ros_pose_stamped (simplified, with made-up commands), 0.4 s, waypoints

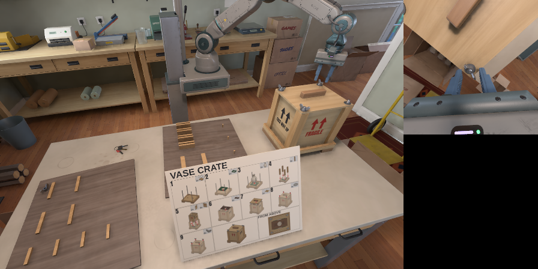R 502 -445 292, 0 -1 -100, -75 66 0, 34. Base. Camera -215 -1146 687, 15 74 -66, 98 -21 -3
pose: {position: {x: 0.5019, y: -0.4453, z: 0.2915}, orientation: {x: 0.409, y: -0.912, z: 0.004, w: 0.004}}
gripper: {position: 0.0340}
base: {forward: 0.0000, left: 0.0000, turn_left: 0.000}

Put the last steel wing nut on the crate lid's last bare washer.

pose: {position: {x: 0.4572, y: -0.4019, z: 0.3227}, orientation: {x: 0.410, y: -0.912, z: 0.004, w: 0.004}}
gripper: {position: 0.0220}
